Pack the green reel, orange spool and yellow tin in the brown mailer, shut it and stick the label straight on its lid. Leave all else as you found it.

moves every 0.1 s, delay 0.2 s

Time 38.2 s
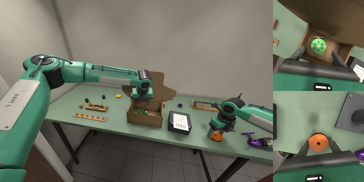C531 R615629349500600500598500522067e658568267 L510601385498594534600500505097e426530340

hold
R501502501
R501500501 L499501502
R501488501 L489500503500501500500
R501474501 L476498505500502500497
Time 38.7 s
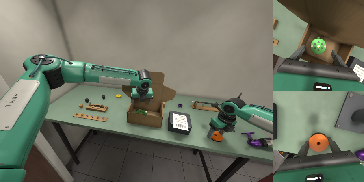C531 R615629349500600500598500522067e658568266 L510601385498594534600500505097e426530340

R499464501500499500500 L463496507500503500500e458498488
R497462503500496500500 L456495509500504500500e452498484
R489472507499490500500 L453496511500504500500e451502482
R480484512499485500500 L453498513500504501495e452506481
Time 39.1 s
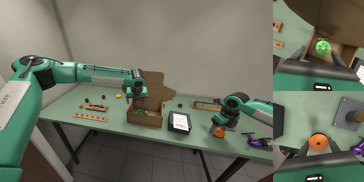C531 R614615349500600501597500525067e659564267 L495599387500594534600499501094e412529336

R473489515500482500500 L453500516500505501500e455507480
R467487516500481500500 L454501517500506500497
R461486517500482500500 L457504520500506500500
R456486518500482500500e476489535 L460507525500507501495e478509489
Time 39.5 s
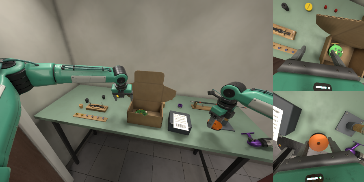C531 R603607355500600500588500548067e654561276 L475598393503594535600500493086e395532329

R454487518500482500500e473488536 L466512532499508501500e480514491
R453488518500483500500e470489536 L473515537500509500496e487518497
R452489518500483501500e467491536 L482519542500509500500e498518504
R451490518500483501500e465491535 L492519546500509500496e509517510
